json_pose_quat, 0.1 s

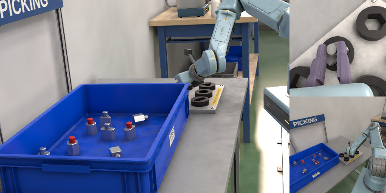R 440 -293 66, 53 -65 -54, -78 -63 0, 17. Base. Camera 652 1331 542, -4 -95 -30, -99 7 -8
{"arm": {"position": [0.440, -0.293, 0.066], "rotation": [0.206, 0.791, -0.380, 0.433], "gripper": 0.017}, "base": [0.000, 0.000, 0.000]}

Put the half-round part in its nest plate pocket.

{"arm": {"gripper": 0.035}}
